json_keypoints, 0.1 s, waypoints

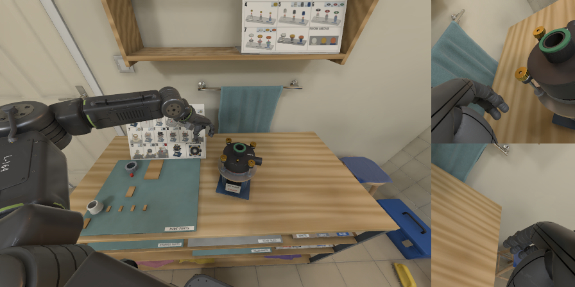R 419 -384 383, 0 0 -100, 100 0 0, 81, tips 13 -10 103, 18 89 104, 3 90 105, -11 90 102, -24 88 86. L 540 206 250, 0 0 -100, -85 53 0, 51, tips 13 -8 105, 20 -72 105, 5 -71 105, -8 -34 56, -18 -33 51. Base. Head 18 42. Camera 133 25 616, 71 23 -67, 31 -95 0
{"right": {"points": [419.1, -384.6, 502.8, 368.6, -384.4, 382.9, 469.2, -384.2, 382.7], "thumb": [12.5, -10.4, 103.3], "index": [17.8, 89.0, 104.3], "middle": [3.3, 89.6, 105.3], "ring": [-10.5, 89.9, 102.2], "little": [-23.7, 87.8, 85.8]}, "left": {"points": [539.4, 206.8, 370.2, 509.3, 225.3, 250.1, 569.9, 187.4, 250.3], "thumb": [12.6, -7.6, 104.7], "index": [19.9, -72.0, 105.1], "middle": [5.2, -71.4, 104.9], "ring": [-8.1, -33.8, 55.7], "little": [-18.1, -32.9, 50.5]}, "base": [0.0, 0.0, 0.000], "head": [0.313, 0.731]}

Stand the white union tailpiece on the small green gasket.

{"right": {"points": [419.0, -384.9, 502.5, 368.6, -384.8, 382.6, 469.2, -384.7, 382.5]}, "left": {"points": [517.1, 300.1, 346.0, 485.8, 318.3, 226.1, 548.1, 282.1, 226.0], "thumb": [12.7, -7.1, 104.7], "index": [20.0, -72.1, 105.3], "middle": [5.2, -71.6, 105.0], "ring": [-7.9, -33.8, 55.3], "little": [-17.3, -33.0, 49.7]}, "base": [0.0, 0.2, 0.001], "head": [0.308, 0.734]}
